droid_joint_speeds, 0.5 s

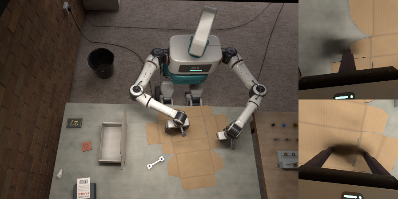R joints 98 29 -93 90 -83 91 -126, 492 -123 15, 0 0 -100, 11 -99 0, 120. L joints 96 26 -93 68 -85 93 -132, 569 180 12, 0 1 -100, 11 -99 -1, 0. Torso joints 204. Base. Camera 895 -318 1518, -39 1 -92, 2 100 1

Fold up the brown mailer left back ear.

[0.00, 0.00, 0.00, 0.00, 0.00, 0.00, 0.00, 0.06, 0.11, -0.10, 0.05, -0.10, 0.06, 0.13, 0.01, 1.00, 0.000, 0.000, 0.000, 0.000]
